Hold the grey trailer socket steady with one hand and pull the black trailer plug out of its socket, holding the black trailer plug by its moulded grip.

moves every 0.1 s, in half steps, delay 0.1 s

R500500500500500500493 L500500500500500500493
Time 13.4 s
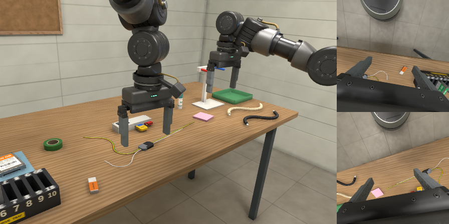C521 R548562466500600500421500438110e609529422 L490575392500600500421500439110e472479341

R486492504510492506500 L500494508500506500500
R464478509528480514489 L498482522502516498485
R440464511544464525500 L495468542504528498500
R422452511554452531493 L493456558506538496493
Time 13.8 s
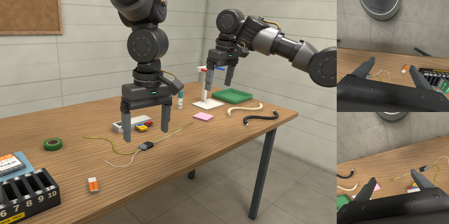C521 R544559468493599512427503432095e610529422 L490573395501600501417501444095e472478342

R408444507555442537500 L491448572508546496500
R402438502553434539492 L491442580510550496492
R402438492545426539500 L491440586510552496500
R408442487535424535493 L489440584510550498493
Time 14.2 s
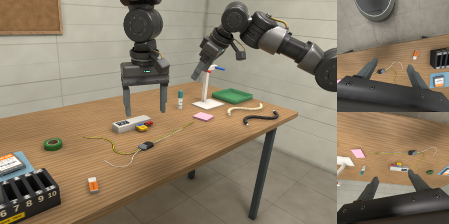C521 R526549468460584536457517411080e615531424 L488562409504600506404506473080e474472349

R414446481526422528500 L489438586512550500500
R426452479518424522492e440474471 L489438584512550500493e529450552
R438458475508430514500e430448499 L489440582512548500500
R446462475500434506493e431420543 L489438586512548500492
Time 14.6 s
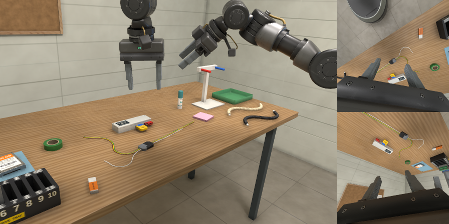C521 R510539465431570520502529404065e609530419 L486550426508599511401507508066e479463359

R458468477490440498500e437398573 L491440584512546500500
R468472481482446490500 L491440584512546502500
R476472482478456486500 L491442580510542502500
R484470484476468484500 L491448572510538502500
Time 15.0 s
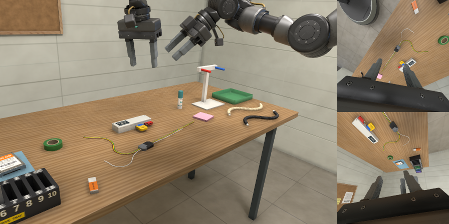C521 R502533460432572487540521411058e596512431 L483538443512598516408505540058e488455372

R490474490476478486500 L491454560510530504500
R496478494478486488500 L493462548508524504500
R498486494484494490500 L495472534506516502500
R500492496490498492500 L498482522504510502500
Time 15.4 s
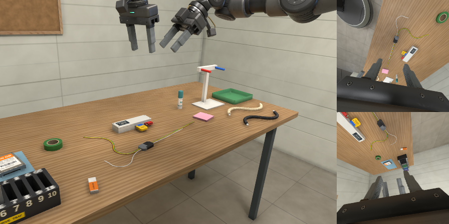C521 R500528458441574466553504415058e591489443 L482530454514597518418501557058e504453385

R500496498 L498492510
L498498504502502500500
R500500498500500500500 L498500500
hold
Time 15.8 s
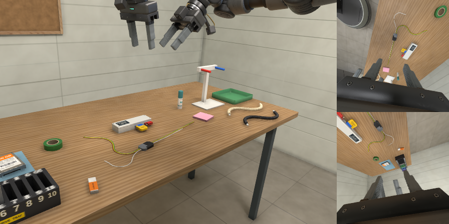C521 R500527458444574464554500416058e590483445 L482528456515597519420500560058e508454388

hold
hold
R500504500 L500504500
R500512500e500510500 L500512498e500510500
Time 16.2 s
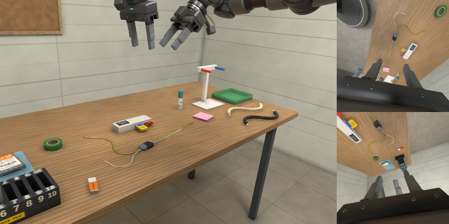C521 R500527458444574464554500416058e590483445 L482528456515597519420500560058e508454387

R500522500e500520500 L500522498e500520500
R500530500e500530500 L500528500e500528500
R500536500e500536500 L500536502e500534500
R500542500e500540500 L500542500e500540500
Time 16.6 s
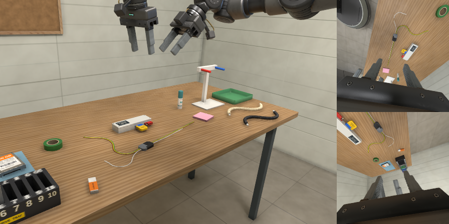C521 R500532458444574464554500416058e590487445 L481533456515597520420500560058e508457387

R500544500e500542500 L500546500e500544500
R500546500e500544500 L500546500e500546500
R500546500e500546500 L502546500e500546500
R500548500e500546500 L502546500e500546500
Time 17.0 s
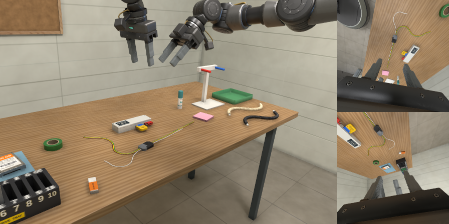C521 R500541458444574464554500416058e591495445 L481542456515597519420500560058e508466387

R500542500e500544500 L500542500e500542500
R500540500e500542500 L500542498e500542500
R500538498e500542500 L500540498e500540500
R500542498e500542500 L500542498e500542500
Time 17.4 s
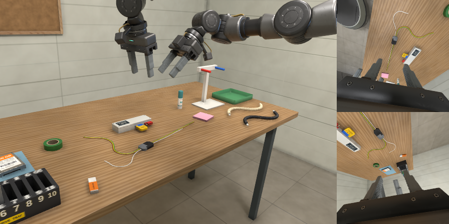C521 R500550458444574464554500416058e591504445 L482551456515597519420500560058e508474387

R500542500e500542500 L500540500e500540500
R502542500e500542502 L500542500e500542500
R500540500e500542502 L500540500e500542500
R500544500e500546500 L500544500e500546500
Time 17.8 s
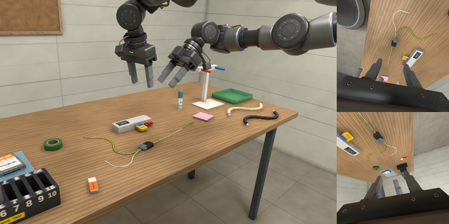C521 R500558458444574464554500416058e591512445 L482559456515597519420500560058e507483387

R500548500e500548500 L500548500e500548500
R500548500e500548500 L500548500e500546500
R500544500e500546500 L500546500e500544500
R500542500e500544500 L500542500e500542500
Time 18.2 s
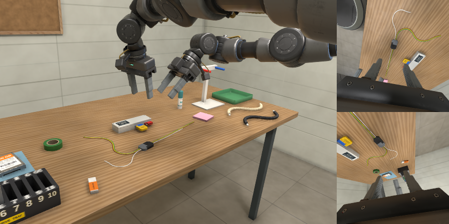C521 R500567458444574464554500416058e591521445 L482569456515597519420500560058e507492387

R500546498e500544500 L502544500e502546500
R500546498e500544500 L502544500e502546500
R502544500e500544500 L500544500e500544500
R502540500e500542500 L500542500e500542500
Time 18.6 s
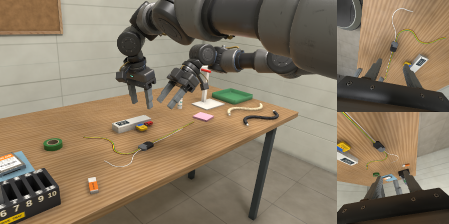C521 R500576458444574464554500416058e591530445 L482577456515597520420500560058e508501387

R500540500e500542500 L500540498e500540500
R500540500e500540500 L500540500e500540500
R500540500e500540500 L500540500e500540500
R500538500e500540500 L500538500e500538500
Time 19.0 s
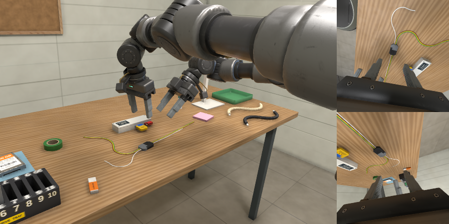C521 R500584458444574464554500416058e591539445 L481586456515597519420500560058e508509387

R500540500e500542500 L502540500e500540500
R500540500e500542500 L500540500e500542500
R500542500e500542502 L500542498e500544500
R500544500e500544500 L500544500e500546500
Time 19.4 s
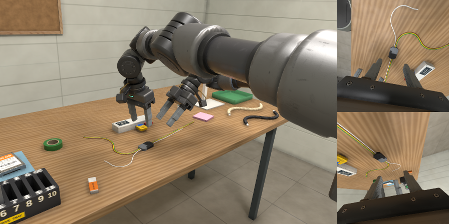C521 R500593458444574464554500416058e591547445 L482594456515597519420500560058e508517387

R500544500e500544500 L500544500e500544500
R502544498e500546500 L500544500e500544500
R500542498e500544500 L500544500e500544500
R500542500e500544500 L500542500e500542500
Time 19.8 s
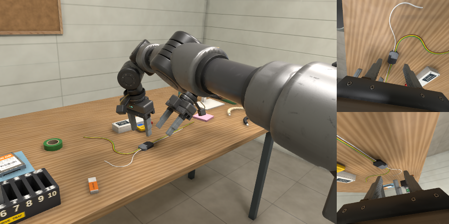C521 R500601458444574464554500416058e591555445 L482602456515597519420500560058e508526387

R500538500e500540500 L500538500e500538500
R500532500e500536502 L502530500e500534500
R500522500e498530502 L500522498e500526500
R502514500 L500514498e500518498
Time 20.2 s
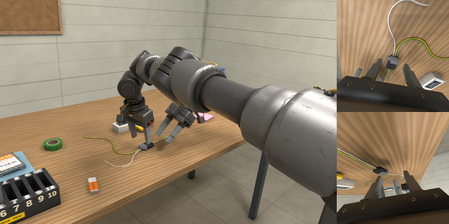C521 R500609458444574464554500416058e590565445 L482610456515597519420500560058e508535387

Le500506498
hold
hold
hold
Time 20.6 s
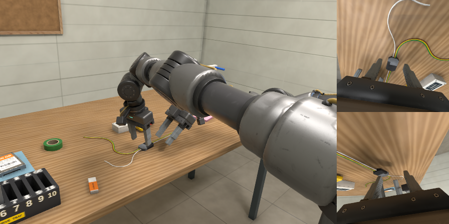C521 R500609458444574464554500416058e590566445 L481611456515597520420500560058e507536387

R500502500 L500504500500500500496
L502516504
L502530506500502500490
L504536508
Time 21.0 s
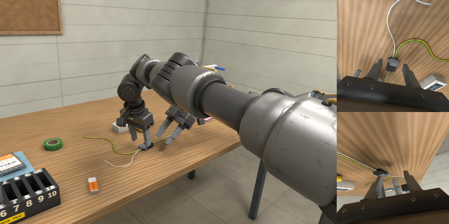C521 R500610458444574464554500416058e590566445 L482613456515597519420500560048e508537387

L504534506500502500500
L504524504
L502514502
hold
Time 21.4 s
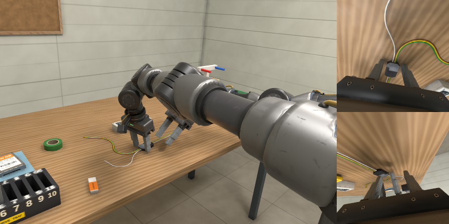C521 R500610458444574464554500416058e590566445 L482618457515597519421500561048e510542389

hold
hold
L500500500500500500460
L500500500500500500460
L500500500500500500460
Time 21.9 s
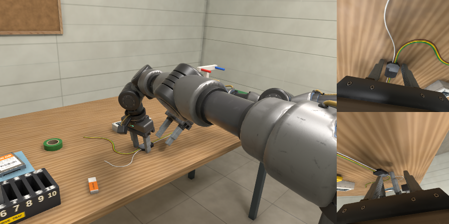C521 R500610458444574464554500416058e590566445 L482619458515597519421500561043e510543389

L500500500500500500464
hold
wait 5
L506496496500508500500
L514492490500518502500
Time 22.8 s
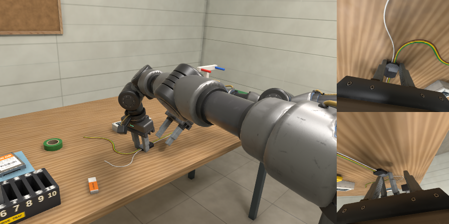C521 R500610458444574464554500416058e590566445 L482619458515597519421500561034e510543389

L522490484500528502500
L526492478500532500500
L528498478500534498500
L524504480500530498500
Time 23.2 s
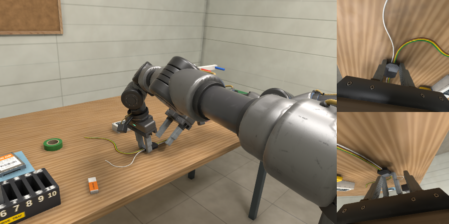C521 R500610458444574464554500416058e590566445 L486618455517597517432499573034e507538387

L518508484498524500500
R500500500 L512506490500516500500
hold
L502500498
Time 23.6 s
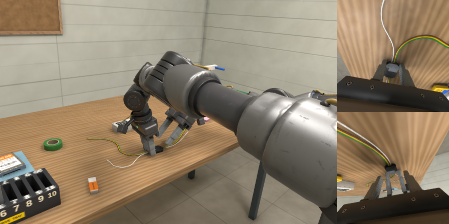C521 R500610458444574464554500416058e590566445 L490619452520597513446500584034e504536385

hold
hold
hold
R494516496500498500496
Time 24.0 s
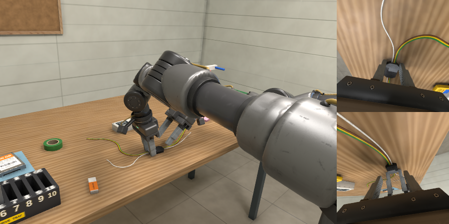C521 R500610458444574464554500416058e590566445 L490619452520597513446500584034e503536385

R490530494500498500490
R488536492500498500500
R488532494
R492522496
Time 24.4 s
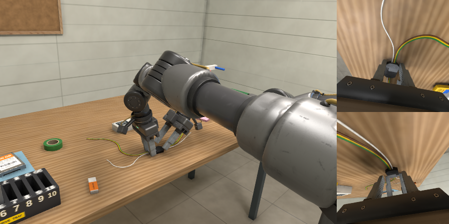C521 R498615457444574463555500416048e590566445 L490619452520597513446500584034e503536385

R496514498
hold
hold
hold
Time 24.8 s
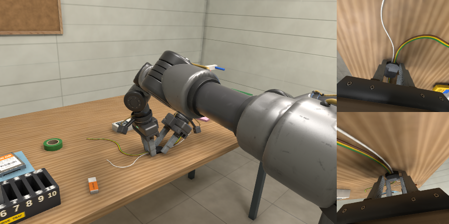C521 R497618456444574463555500416048e590567444 L490619452520597513446500584034e503536385

R500500500500498500460
R500500500500498500460
R500498500500500500460
R500498500500500500464
hold
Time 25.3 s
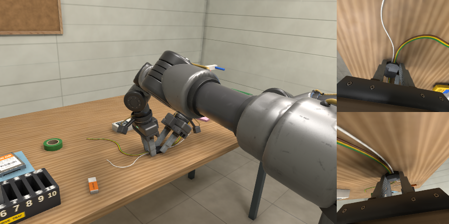C521 R497618456444574463556500417034e590566444 L490619452520597513446500584034e503536385

hold
hold
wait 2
R506500502 L500500498498500502500
R510500506502502500500 L498500498
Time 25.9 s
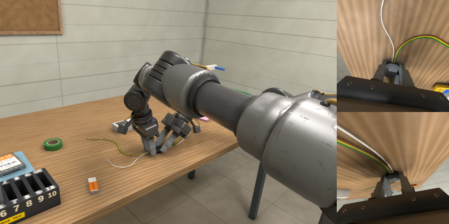C521 R497618456444574463556500417034e589566444 L490619452520597513446500584034e503536385

R516500510502502498500 L494500496496498504500
R518502512 L490500494496496504500
R522502516502502496500 L484502490496494506500
R526502518 L480502488496492508500
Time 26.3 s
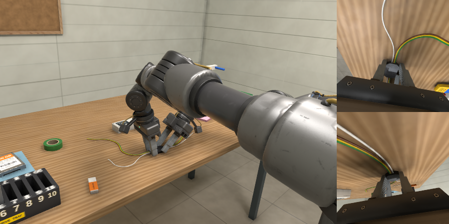C521 R498618457444574463555500417034e590567444 L491619452520597513446500584034e505536385

R530502522 L476500488494492510500
R534502527502502494500
R538500531
R534500527502500496500 L482500492498498502500
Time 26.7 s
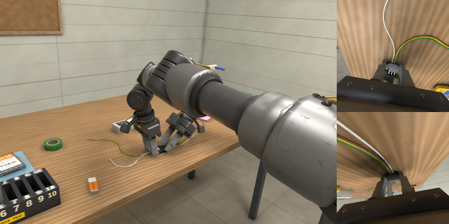C521 R502618460444575464554500416034e592569445 L489619451516598511443500582034e505536386

R518500512500498502500 L500500500504504496500
R510498506498496504500 L500500500506508492500
R506498502
L500500500
